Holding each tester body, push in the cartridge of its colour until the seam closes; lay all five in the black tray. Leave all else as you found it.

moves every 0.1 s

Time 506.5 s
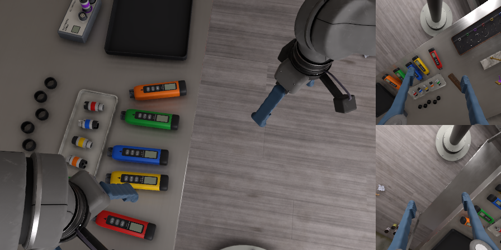C570 R549664323500600500423500436124e631605310 L463643262500600500423500436124e413600198

R500500500500500500460 L500500500500500500460
R496502500501499501460 L498503502500498499460
R489504500502496503460 L494508505499496497460
R477508500504492507460 L488517510497491495460
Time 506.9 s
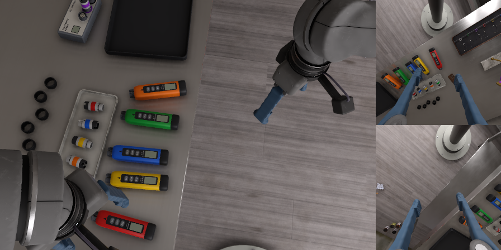C570 R547665323498600501425499434085e631605310 L462644262502600499425501434084e413600198

R465512501506488511460 L481526515496487492460
R456515501508485514463 L477533519494483490460
R452516500508483515500 L474536521494481488460
R451516500509482516500 L473537522494480488483
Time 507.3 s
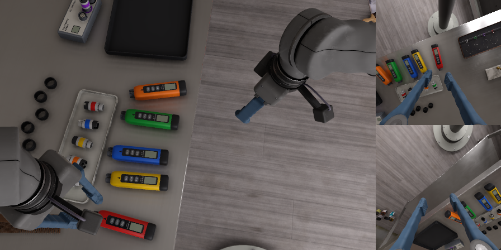C570 R533670323483598508437495422050e627614310 L454655269515599494439504421032e413607198

R451516500509482516500 L473537523495480488500
R450517500509482517500 L473537523495480489500
R450517500509483517500 L473537523495480489500
R450517500509483517500 L473537523494480489500
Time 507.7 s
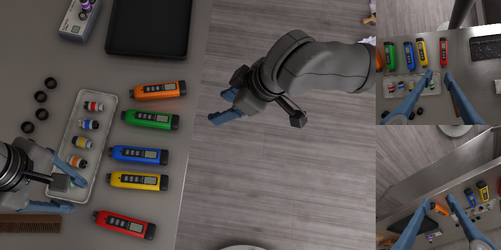C570 R516676323463592511456493410047e623626309 L445668276530595492460505408032e413614199

R450516500509483516500 L473537523494480489500
R450516500509482516500 L474537523495481489500
R451516500509483516500 L473537523495481489500
R456514499509485515500 L477532520496483490500
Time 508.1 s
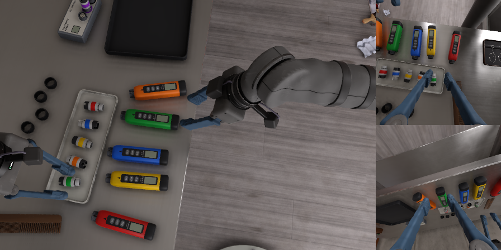C570 R501680323447584510474496404047e617639307 L437679283543590493480502402032e415621204

R464511499507488513500 L482525516497486492500
R477507500505492509500 L489515510498491496500
R488503500
L498502502
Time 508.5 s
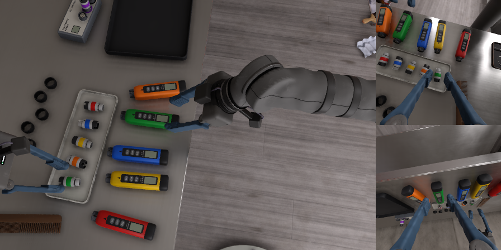C570 R492684323437577509485500401047e614646304 L432685287550587496493499400032e417625208

R499500500
hold
hold
R499506500 L501505500
R498513500500499500500 L502512500
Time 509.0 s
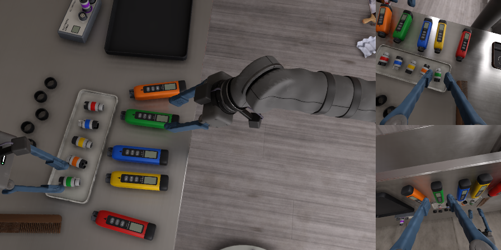C570 R491684323436577509485500401047e614646304 L432686287550587496493500400032e417625208

R496523500 L504522500
R494529501 L505527500501500499500
R494528501 L505524500
R495522501501500501500 L503517500
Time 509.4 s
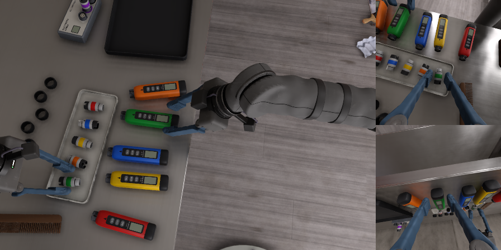C570 R490692323437577508486500401047e613650302 L434693287550586496493500400032e418629208

R498512500
hold
R500501500
hold
hold
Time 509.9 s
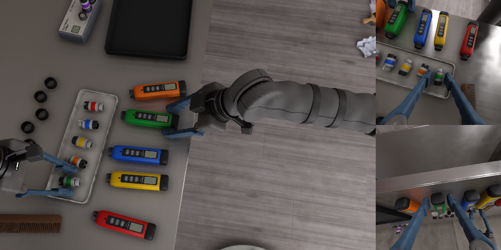C570 R489695323436576509486500401047e613652301 L434695287550586497493501400032e418630208

R500500500500500500460 L500500500500500500468
R500500500500500500460
R500500500500500500460
hold
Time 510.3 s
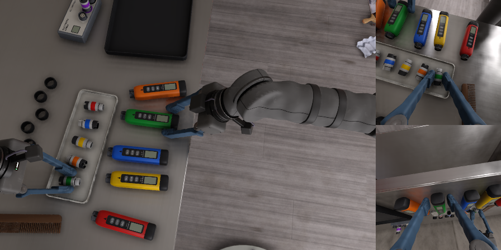C570 R489695323436576509486500401047e613652301 L434695287550586497493501400020e418630208

hold
R500500500500500500466
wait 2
R501497500 L499497500
R502491500 L498491500
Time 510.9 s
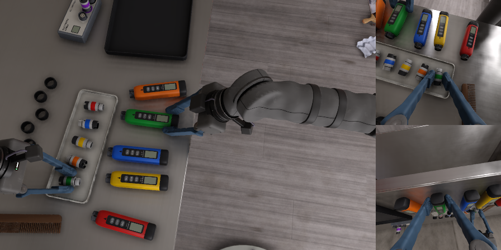C570 R489695323436576509486500401034e613652301 L434695287550586497493501400020e418630208

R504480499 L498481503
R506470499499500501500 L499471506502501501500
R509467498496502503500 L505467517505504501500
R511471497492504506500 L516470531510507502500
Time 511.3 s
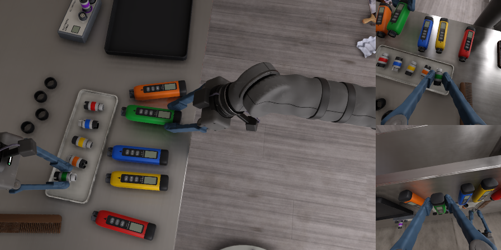C570 R491687323435576509486499401034e615649303 L434687289550587498492503400020e418626209

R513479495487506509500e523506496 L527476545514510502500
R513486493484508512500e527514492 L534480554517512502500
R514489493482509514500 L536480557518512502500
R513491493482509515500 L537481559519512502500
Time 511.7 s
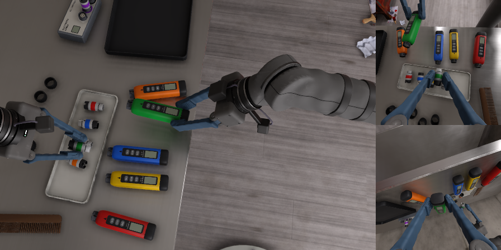C570 R495681321429570504479484404034e623651301 L442681303548587505480517403020e422625218

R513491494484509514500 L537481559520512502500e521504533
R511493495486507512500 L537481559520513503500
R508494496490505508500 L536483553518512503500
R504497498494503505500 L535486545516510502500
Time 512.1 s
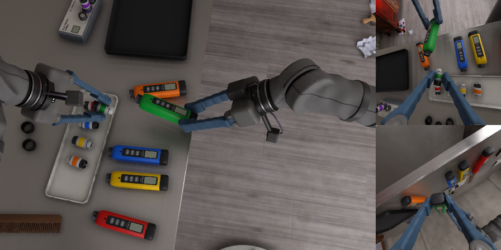C570 R499679319418557499474461412034e632656297 L456674325548586518464538415020e429625230

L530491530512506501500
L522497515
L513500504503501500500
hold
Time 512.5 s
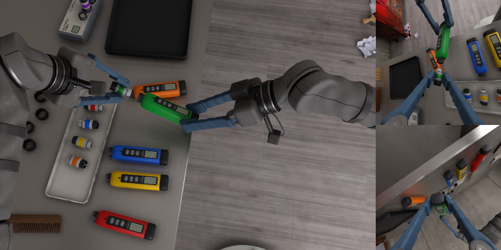C570 R500678319417556499474459413034e633657297 L465671333548584525459546421020e433626234

L502500499
hold
hold
hold
L501500499499501498500
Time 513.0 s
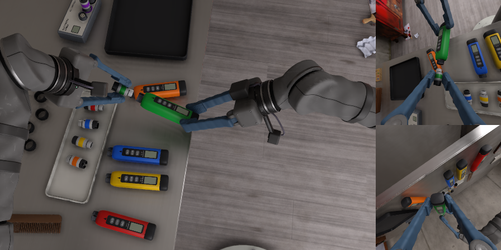C570 R500678319417556499474459413034e633657297 L465672333548584525459546422020e432626234

L502499498497503495500
L504498497495505491500
L505497496494507488500
L505498496495506490500
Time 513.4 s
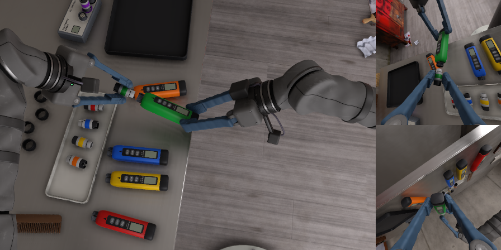C570 R500678319417556499474459413034e632657297 L467671332558580517459547422020e435625237

L505499496496504493500
L505500497
L504500498
L504500499
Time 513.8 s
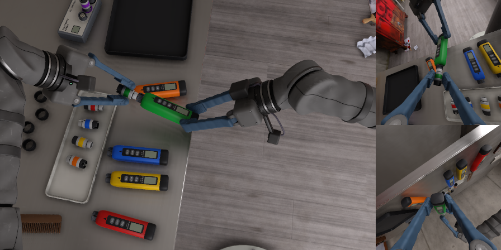C570 R500678319417556499474459413034e632657297 L468671331561578514459546421020e437625239

L503501499
L502501499498499501500
L502501499496499501500
L502501499500500500500
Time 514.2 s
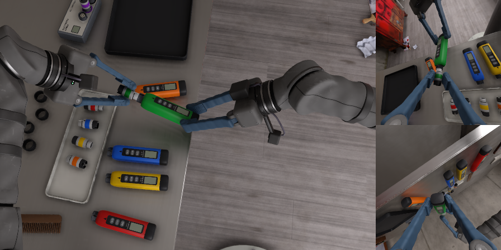C570 R500678319417556499474459413034e633657297 L469671330561579512459544420020e437625239

L502501499506502498500
L503500499506501498500
L503500498501500499500
L504500499
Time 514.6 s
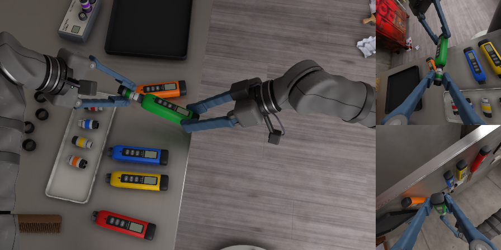C570 R500679319417556498474459413034e633657297 L469671330561577516460548422020e435626237

L504500499497500500500
hold
hold
hold
L501500500
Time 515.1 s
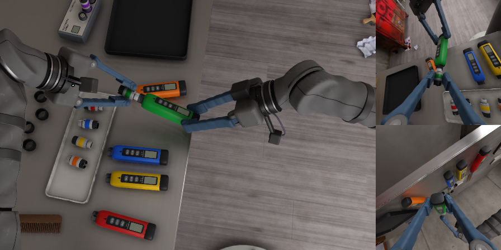C570 R500678319417556498474459413034e633657297 L469671330561578515460546421020e436626238

L499500501
L497500502500501499500
L496501503
L498501502500501499500
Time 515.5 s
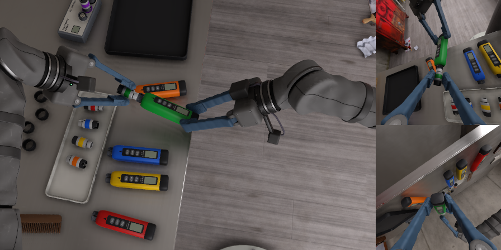C570 R500678319417556499474459413034e632657297 L468671331562577514459547421020e437625239

L501501500
L503500499
L503501499
L502500499498499501500
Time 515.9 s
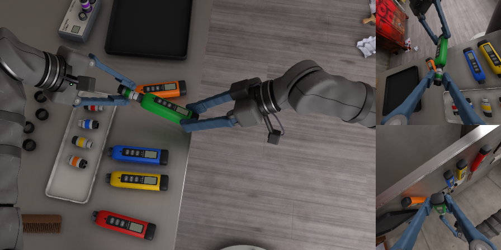C570 R500678319417556499474459413034e633657297 L468671331562577514459547422020e437625239

L502501499496499502500
L502500499501500500500
L503501499506502497500
L503500499505502497500
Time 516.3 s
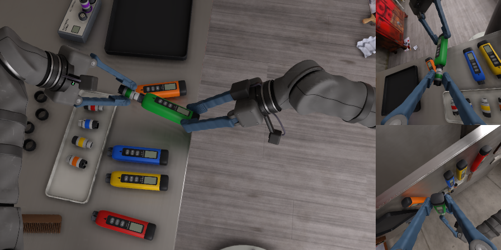C570 R500678319417556498474459413034e633657297 L469671331562577514459547422020e436626238

L503500498500501499500
L504500499
L504500499498500501500
hold
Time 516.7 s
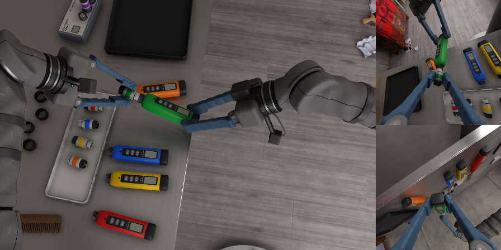C570 R500679319417556498474459413034e633657296 L469671330562577514459547422020e436626238

hold
hold
L501500500
L499500501
L497500502499500500500
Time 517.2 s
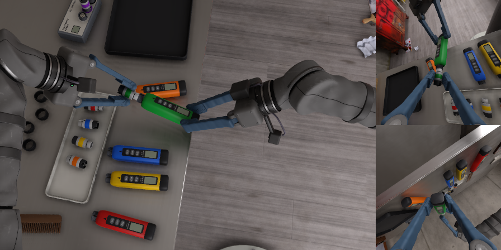C570 R500678319417556499474459413034e633657297 L468671331562577514459547422020e436626238

L497501503
L498501502
L500501500500500501500
L502501499
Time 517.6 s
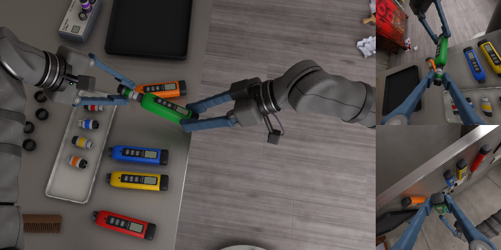C570 R500678319417556499474459413034e632657297 L468671331562577514459547421020e437625239

L503501499499500501500
L503501499496499501500
L502500499495499502500
L501500500501500500500
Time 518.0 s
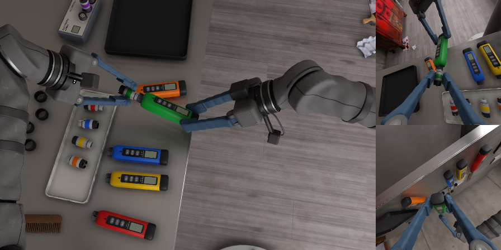C570 R500678319417556499474459413034e632657297 L469672331561579511459543420020e438624240

L501500500509502497500
L502501499507501497500
L502500498501500499500
R500499500 L503500499496499501500
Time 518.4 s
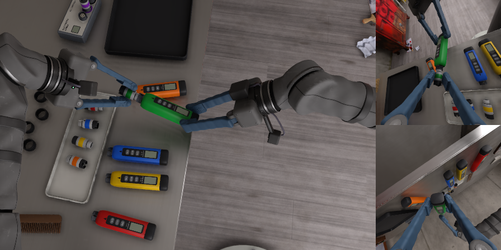C570 R500678319417556499474459413034e633657297 L469672331562577515459548422020e436627237

hold
hold
L501500500
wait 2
R499498501 L504500499
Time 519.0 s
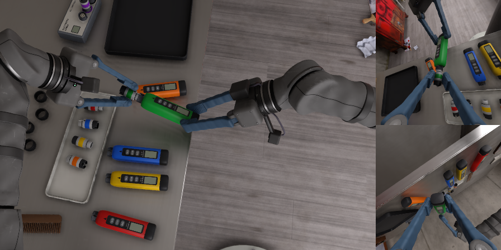C570 R500678319417556499474459413034e633657297 L469672331561578514459546421020e437626238

R498497501500500501500 L506500497499501499500
R497496501500501502500 L509500496
R496495501 L511501495499502498500
R496494502 L512501495498502497500
